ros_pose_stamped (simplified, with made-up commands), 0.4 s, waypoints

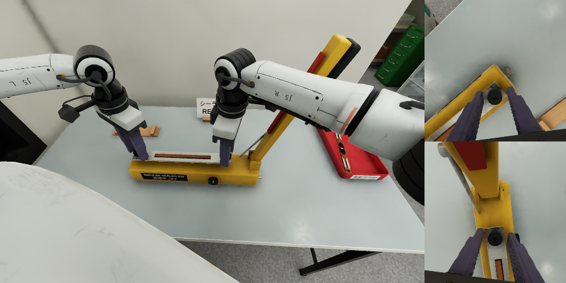R 440 155 105, 1 0 -100, -98 -19 0, 44. L 325 392 103, 0 0 -100, 11 99 0, 44. Base. Head 29 48. Camera 139 38 525, 58 32 -75, 48 -88 0
right_pose: {position: {x: 0.4400, y: 0.1554, z: 0.1048}, orientation: {x: -0.770, y: 0.638, z: -0.002, w: 0.001}}
right_gripper: {position: 0.0441}
left_pose: {position: {x: 0.3250, y: 0.3925, z: 0.1033}, orientation: {x: -0.056, y: -0.998, z: 0.001, w: 0.000}}
left_gripper: {position: 0.0441}
base: {forward: 0.0000, left: 0.0000, turn_left: 0.000}
head: {pan: 0.504, tilt: 0.844}

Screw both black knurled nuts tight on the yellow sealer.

right_pose: {position: {x: 0.4398, y: 0.1552, z: 0.1161}, orientation: {x: -0.779, y: 0.627, z: -0.002, w: 0.001}}
left_pose: {position: {x: 0.3249, y: 0.3918, z: 0.1143}, orientation: {x: -0.045, y: -0.999, z: 0.000, w: -0.001}}
head: {pan: 0.503, tilt: 0.844}
